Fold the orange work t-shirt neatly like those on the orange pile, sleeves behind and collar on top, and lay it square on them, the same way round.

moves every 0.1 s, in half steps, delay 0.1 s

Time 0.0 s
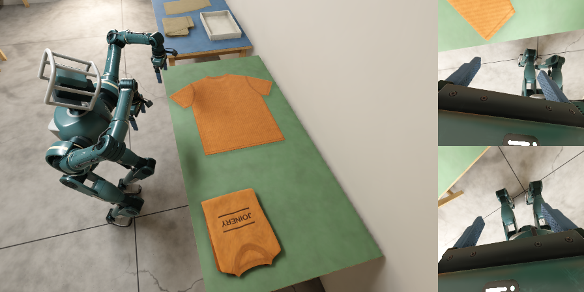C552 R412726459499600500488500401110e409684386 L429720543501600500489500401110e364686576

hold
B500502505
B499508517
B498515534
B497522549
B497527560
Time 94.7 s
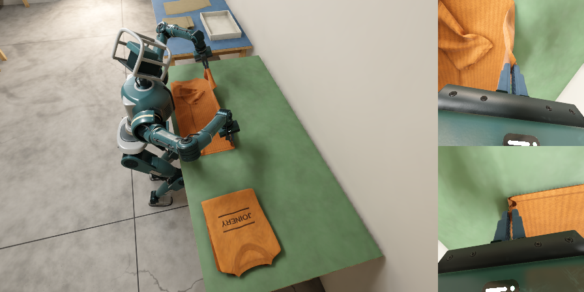C552 R529767464523597506406524474007e480698398 L490736589523597507594476525005e421700631

R508500494 L512500495500502500500 B496500503
R510500493500502500500 L516500495 B495501504
R512500491 L520500495500502500500 B493501506
R514500491500502500500 L524500495500502500500 B492501506
R515500489 L526500493500504498500 B491501507
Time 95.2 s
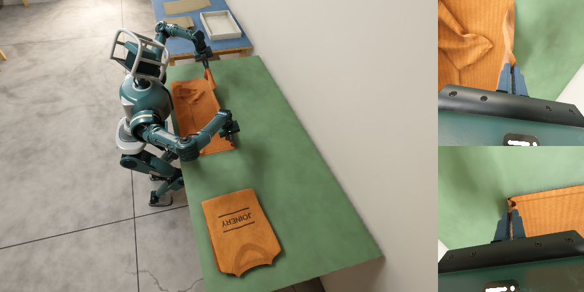C552 R530767464523597506406524474007e478698398 L490736589523597507594476526005e420698630

R517500487500504500500 L530500490 B490501507
R519500487500504500500 L533500490500504500500 B489501508
R519500485500504500500 L535500490500504500500 B488501509
R521500485500504500500 L539500490500504500500 B487501510
R523498485500504500500 L541500490500504500500e531482482 B486501511
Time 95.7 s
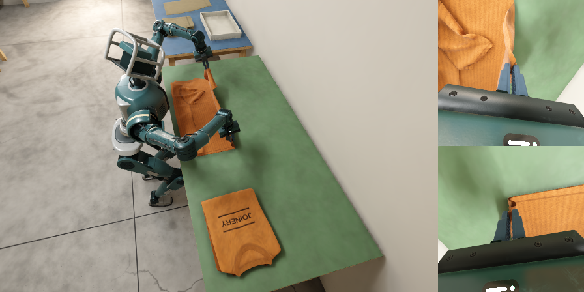C552 R530767464523597506406524475007e476700400 L490736589523597507594476525005e417695627

R525500483500504500500 L543500488500504500500e531482480 B486501511
R525500483500504498500 L543500486500504500500e533484480 B485501511
R527500482500504498500 L545502485498504500500 B485502512
R527498480500506500500 L547500485500506498500 B484502512
R527498480500506500500 L547500487500506498500 B484502512
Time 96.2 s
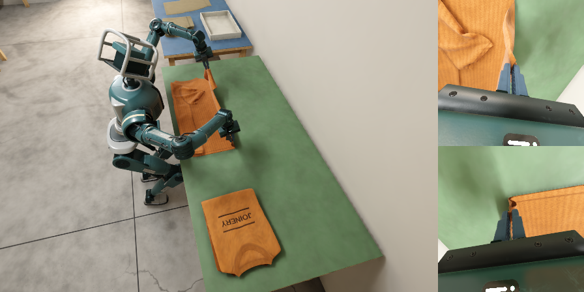C552 R530767464524597506407524474007e473701402 L491736589523597506594476526005e414691622

R529500480500504500500 L551500485500506500500 B483501513
R527500480500504500500 L549500487500504500500 B483501513
R527500480500506500500 L549502487500504500500 B483501513
R529500480 L549500485500506498500 B484502512
R529500480500504498500 L549500485500506498500e538494472 B484502512
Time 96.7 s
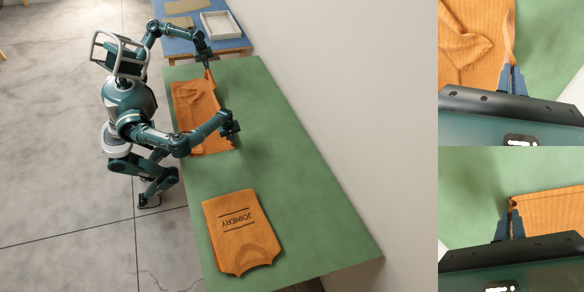C552 R530767464523597506406524475007e469702405 L491736590523597507594476526005e410690616

R527500480500506498500 L549500487500504500500 B484502512
R527500480500506500500e502498506 L547500487500504500500 B484501513
R527500482500504500500 L545500485500506500500 B484501512
R527498482500504500500 L545502487 B484501511
R523500483500504500500 L541500488500504498500 B485502511
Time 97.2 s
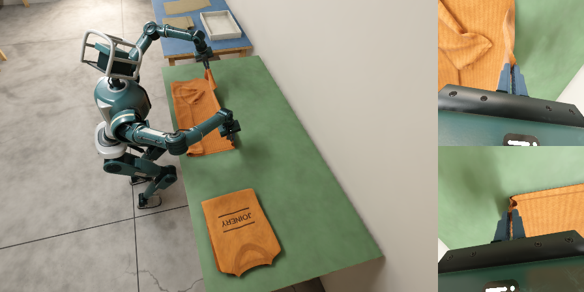C552 R531767465523597507406524474007e466703409 L491736590523597506594476526005e408690608

R523500485500504500500 L539500488500504498500 B487502511
R521500487500504500500 L537502490500504500500 B488501510
R519500487500504500500 L535502490500504500500 B488501509
R519500485500504500500 L533500490 B489501508
R517500489 L530498492500502500500 B490501507
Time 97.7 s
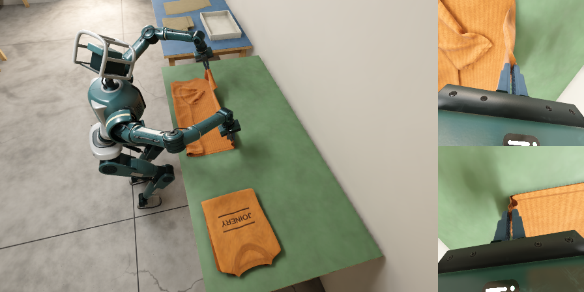C552 R531767465523597507406524474007e463704412 L491736590523597506594476526005e406692601

R516500491500502500500 L528502492500504500500 B491501507
R513500489 L524500493 B492501506
R510498491500502498500 L518500497 B493500505
R510500493 L516500497 B495500504
R508502496500502500500 L512500497500502500500 B496500503
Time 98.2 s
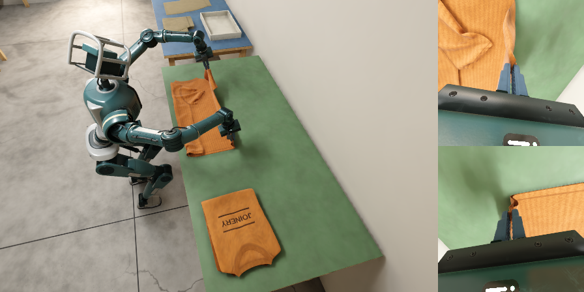C552 R531767465523597507407524474007e461705414 L491736590523597506593476526005e405694595

R504500498 L508500498 B497501502
R502500498
L502500500
hold
hold
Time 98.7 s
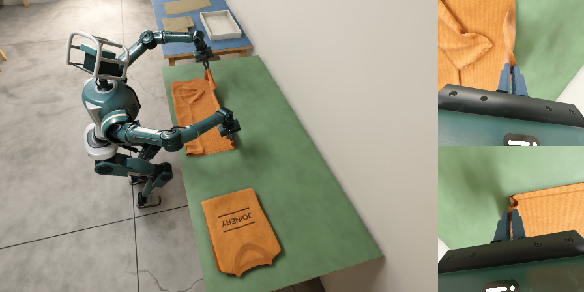C552 R531767465523597507407524474007e460705415 L491736590523597506593476526005e405695593

hold
hold
R496500498502500496500 L490500497502500496500
R492502496502500492500 L480502493502500492500
R486502495503500490500 L469504492503500488500
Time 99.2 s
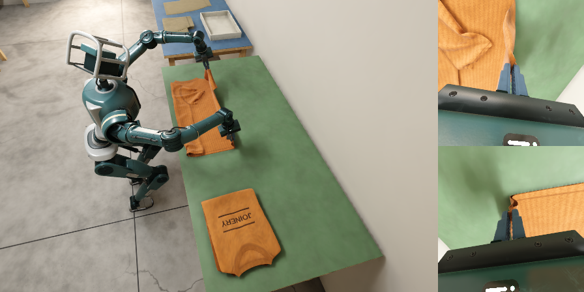C552 R531767465524597507407525474007e460705414 L490736590524597507593475526005e404694594

R486502495503500488500e484510465 L465508490503500486500
R484504493503500486500e482516459 L459512488505500484500
R481506491505500484500e480518457 L453516487505500482500
R482506493507500480500 L447522485505502480500
R482508495507500478500 L443530483507502478500
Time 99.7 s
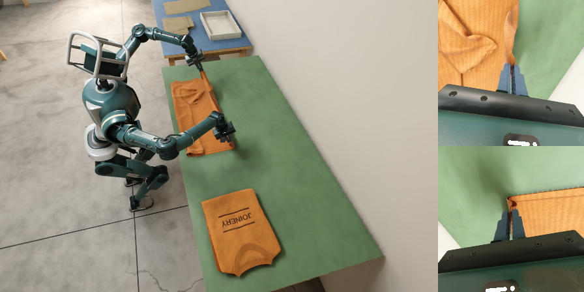C552 R526768463537593510411538475007e455708404 L480739587538592511589461525005e389691606

R484510495507500478500 L443540483507500476500e438500536
R486510495507500480500 L445546483507500476500e446504531
R486512497505500482495e482524471 L451546485505502480500e457512524
R488514497505500482500e484534473 L459546488503502484495e469528526
R492512496505500484500 L469540492501500488500e483540525
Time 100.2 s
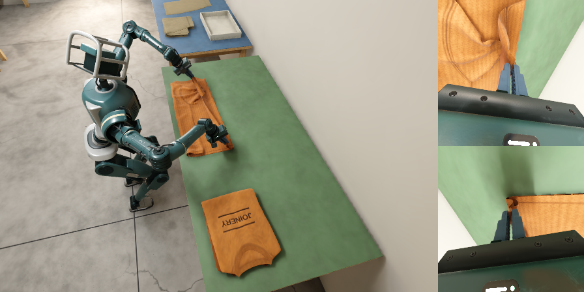C552 R522771462554583515420556478007e449713394 L466750583557581516578441521005e374692615

R492512498503500486500 L476536493502500492500e489548527
R494512498503500490500 L480530493502500492500e493544520
R496510498504500492500 L486524495502500494500
L492514496502500496500
R498504500
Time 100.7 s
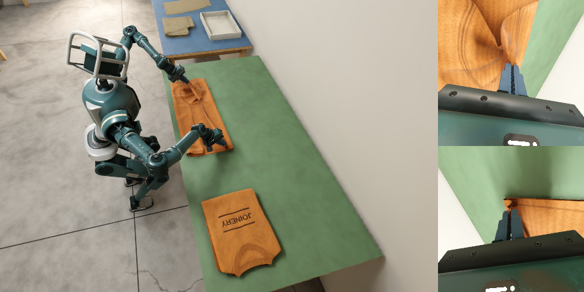C552 R520774461564575518428566480004e446718390 L459759581564575517572434520003e371703621

hold
R500500500
hold
R500498500500500498500
hold
hold
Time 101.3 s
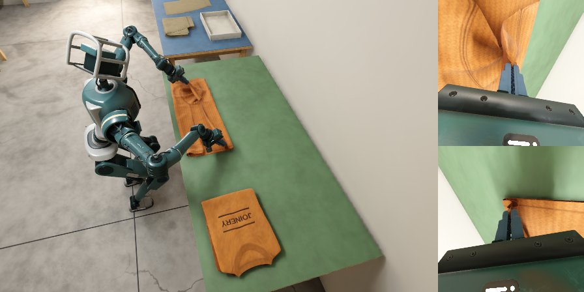C552 R520774461565574518428567480004e446718389 L459760581564574518572433519003e371703621

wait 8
R498502500 L496506500
R496502498502500498500 L492512498502502498500e496520508
R492504496502500494500 L488518497504504498500e497530510
R488506495502500492500 L486522497504504498500e496526508
R486508495502500492500 L486528495504504500500e497528510
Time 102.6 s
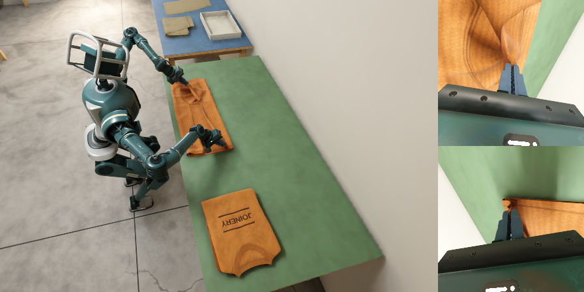C552 R519775461566573518430569481004e445719388 L457762580565574518572432517003e370706622

R486510495502500494500 L486530495506506500500e499536510
R486512497502500494500 L488530497506506498500e497542510
R486510497502500494500 L490528499506504498500e498538508
R488508497502500494500 L492522498504504500500e498526504
R492508496 L496516498502504500500e498512502
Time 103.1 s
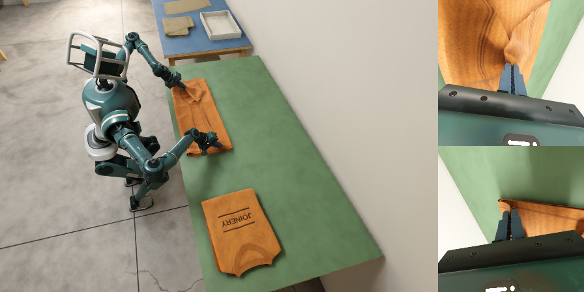C552 R515777460571568519434573482004e442722385 L454770579567572519572431511003e370716625

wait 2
R500500500
hold
L500500500
hold
R498500500
R494500498 L496500498502502500500
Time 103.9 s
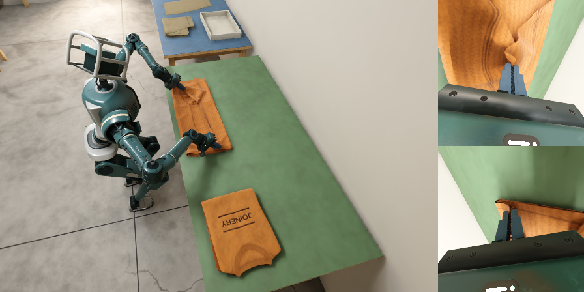C552 R514778459571567519435574482004e441722385 L453772579567572518572431509003e369717625

R488500495 L494502498504504502500
R482500493 L492502498504506504500
R480500495500500502500 L490502499504506506500
R482502495 L492500498504504506500
R488502497 L494500498
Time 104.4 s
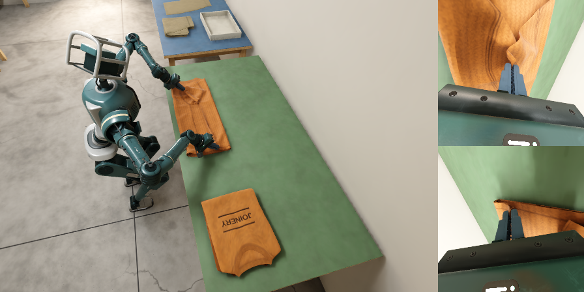C552 R510778458571568519435574482004e439724383 L451773579566573518574433504003e369717625

hold
L500500500500502500500
hold
hold
hold
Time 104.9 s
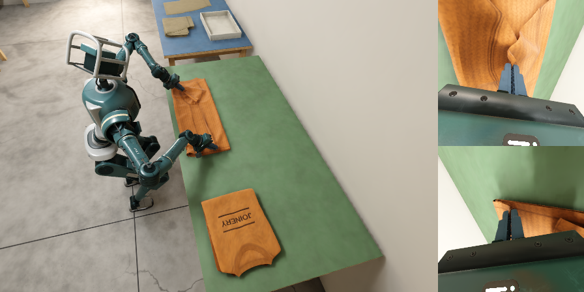C552 R508779458571568519434573482004e438724382 L451773578565574517575434502003e369717625

R500498500500500502510 L500500500500500502510
R498498500500500502512 L498500500502502504515
R498500500 L498500500502502506500
R498502498498500502507 L496500498500502506510
R496500498 L496500498500504506500
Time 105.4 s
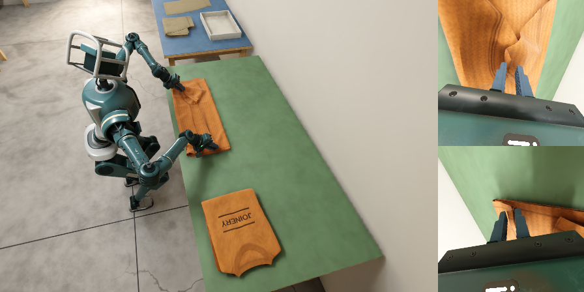C552 R508778458570569519434573482020e438724382 L450773578562576517577437501022e369716625

R494498498498500504500 L494500498500504508500
R488500497498500508500 L488500497501506512500
R480500493497500510504 L484500495503506514504
R473498491497500510500 L480498495503506514500
R471498492497500510500 L476498493501508514500
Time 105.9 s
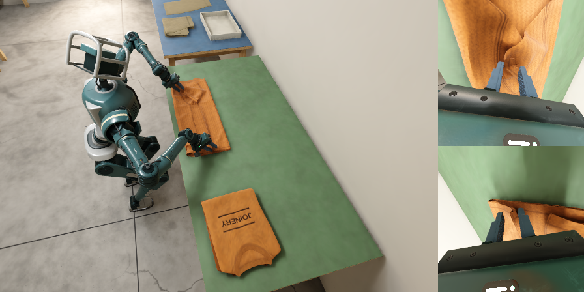C552 R504778457565574518429568480027e437724381 L447773577555582515583445496029e369714625

R471498492497500512500 L476498495501508514500
R473496491495500514503 L478498495501508514503
R480492493493498516500 L482496495503510514500
R484488497491494521500 L484492497503512516500
R486484497491494521500 L486488497503512516500e500480496
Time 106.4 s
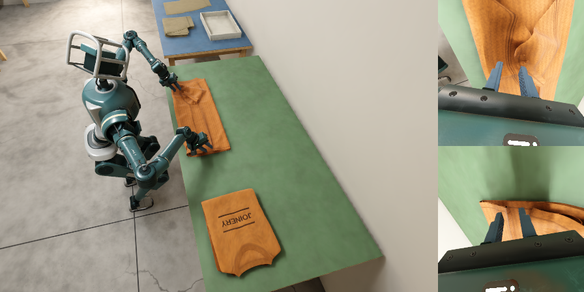C552 R497777455554583515421556476030e435724380 L441772576545588512589456488032e368712625

R486478495491494521504 L488484497503512516500
R488474495489494523500 L488480497503514516500
R490474499489494521500 L488480497501512516503
R494484500495496512500 L494488498501508510500
hold
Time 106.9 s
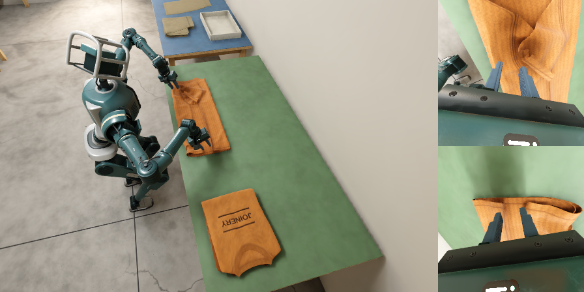C552 R494771454537592510413538467034e438720383 L438767575533594509592469477035e368708623

hold
hold
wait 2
R500498500e500490502 L500496500
R500490500e500482500 L500488500e498488500
R500476500e500476500 L500478500e500476500
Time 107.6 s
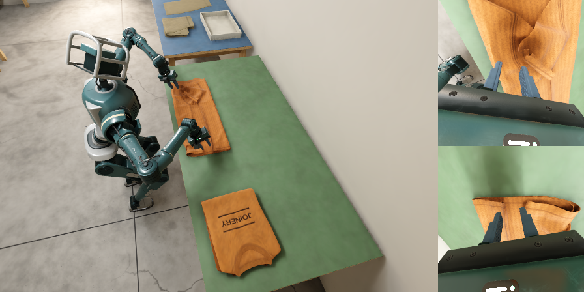C552 R494770454536593510413537467034e439719383 L438766575533594509592470476035e368707623

R500466500e500466500 L500466500e500464500
R500458500e500458500 L500456500e498458500
R500450500e500458500 L500450500e498458500
R500452498e500460500 L500452500e498458500
R500458500e500460500 L500458500e500460500
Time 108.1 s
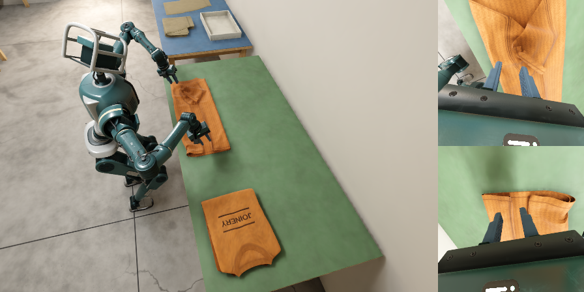C552 R494759454536593510413538467034e439709383 L438755575533594509592470476035e368698623

R500460500e502460502 L500462500e500460500
R500460500e502460502 L500460500e500460500
R500462500e500460500 L500462500e500460500
R500462500e502460500 L500462500e500460500
R500458500e502458500 L500460500e500458500
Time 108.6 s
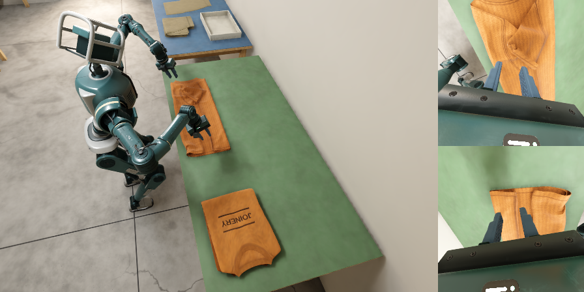C552 R494748454536593510413537467034e438698383 L438744575533594509592470476035e368687623

R500456500e500456500 L500456500e500458500
R500458500e500456502 L500456500e500458500
R500458500e502458502 L500458500e500458500
R500456500e502458500 L500458500e500456500
R500456500e500456500 L500456500e500454500
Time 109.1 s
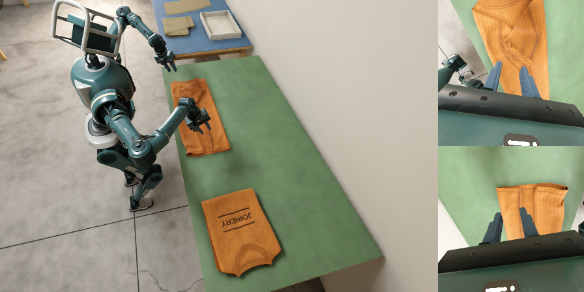C552 R494736454536593510413537467034e439687383 L438732575533594509592470476035e368675623

R500460500e500454500 L500458500e500456500
R500468500e500458500 L500466500e500460500
R500476500e502466500 L500476500e502468500
R500486500 L500488500
R500496500
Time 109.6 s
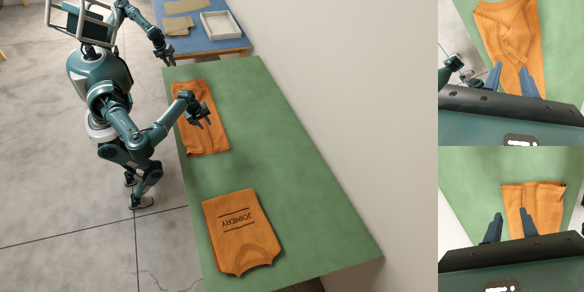C552 R494727454536593510413537467034e439676383 L438723575533594509592470476035e368664623

hold
hold
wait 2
B501498499
B503494496
B507488492
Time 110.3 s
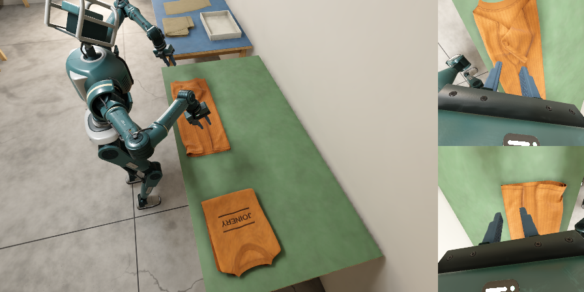C552 R494727454536593510413538467034e439675383 L438723575533594509592470476035e369664623

B510482488
B512477485
B514473482
B516469480
B518467478
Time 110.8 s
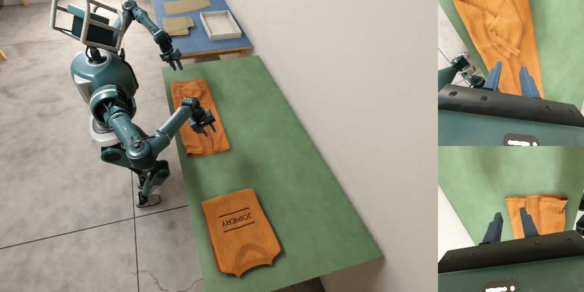C552 R501726440537593508412538472034e442675372 L451723563533594507591470472035e384664615

B519465476
B519464476
B519464476
B518465477
B517466478
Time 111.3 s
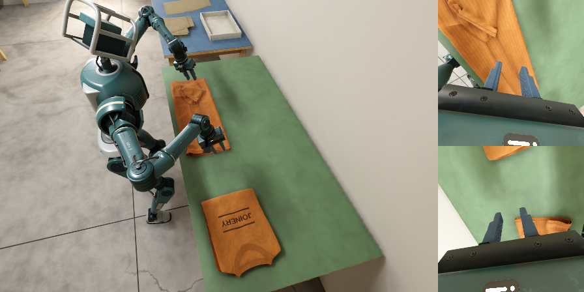C552 R512727414537593505410537480034e447675351 L473723541534594504588470464035e411664598

B516469480
B514473482
B512478485
B510483488
B507488492
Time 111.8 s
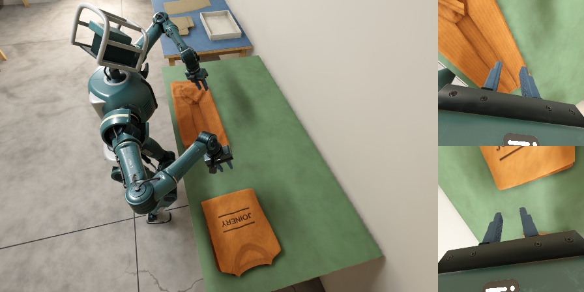C552 R520727391537593503408537486034e450675333 L490723520534594502585470457035e432664582

B503494496
hold
hold
hold
hold
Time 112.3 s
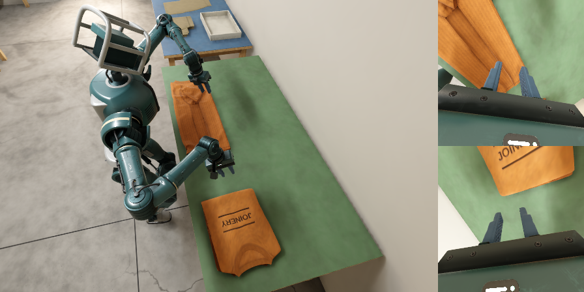C552 R521727386538593502408538488034e451675329 L493723516534594501585470456035e436664579

hold
hold
hold
R492500506498494500500 L504504496500502502500
R483500513498490502500 L508508492502506504500
R479502517498488502500 L511510489502508504500
